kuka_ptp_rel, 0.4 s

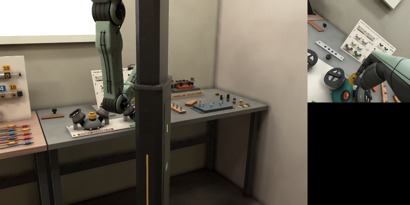R joints 107 -2 133 31 -104 -40, 84 -379 165, 1 0 -100, 62 -79 1, 0, tips 20 43 149, 21 69 150, 8 54 76, -13 52 67. Torso joints 705. Base. Camera -397 1180 568, 22 -94 -27, -97 -23 0

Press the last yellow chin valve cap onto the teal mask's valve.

PTP_REL {A1 6.31, A2 -4.11, A3 -1.66, A4 0.62, A5 4.30, A6 -4.72}
